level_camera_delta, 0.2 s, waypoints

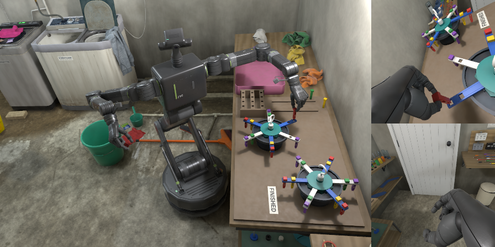R -416 1082 1101, 63 76 -18, -27 -1 -96, 23, tips 14 20 124, 15 74 125, 7 43 74, -10 41 66, -21 40 60. L 487 1149 1344, 0 100 0, -39 1 92, 7, tips 15 -30 124, 16 -59 126, 6 -45 63, -10 -43 56, -22 -42 50. Base. Camera 1352, -8 66 75, 99 12 0

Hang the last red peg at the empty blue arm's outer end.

R500500500500500500501t500500500i500500500m500500500r500500500l500500500 L502503499503499500493t501488497i501511497r499500500l500500500 B500500500
